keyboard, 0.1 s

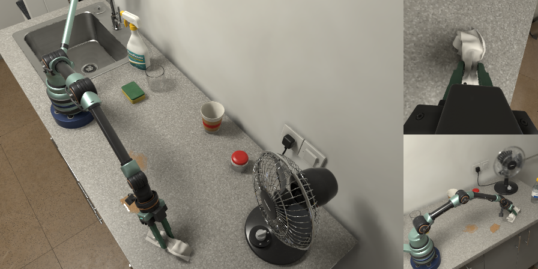R -98 1056 391, 33 84 -44, -60 -17 -78, 26. Camera 1081, 1 79 61, 100 -1 0

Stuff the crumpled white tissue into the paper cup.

> x10
